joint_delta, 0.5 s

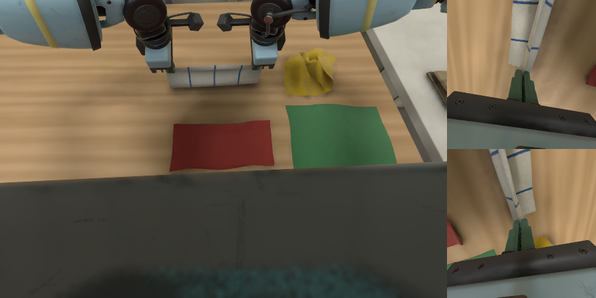R joints 127 22 -115 91 -96 64 -20, 590 -110 901, 29 -2 -96, 96 1 29, 2. L joints 122 25 -108 91 80 -69 -21, 589 116 903, 28 1 -96, -96 0 -28, 2. Torso joints 418. Base. Head -3 66. Camera 167 -3 1302, 41 -2 -91, -5 -100 0

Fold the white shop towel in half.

R493528451665284481722499 L483537454666294517700499
